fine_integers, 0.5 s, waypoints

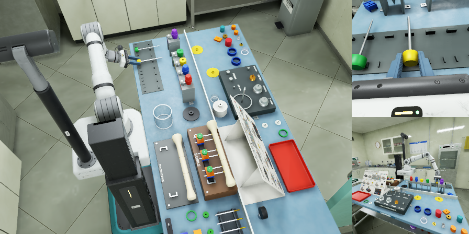R 631 -168 23, 0 -88 -47, -100 0 0, 30. Base. Camera -826 -175 1466, 56 -8 -82, -21 -98 -5
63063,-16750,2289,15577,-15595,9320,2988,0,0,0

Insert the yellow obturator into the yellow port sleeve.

62739,-16198,5841,15765,-15734,9124,0,-17,0,0
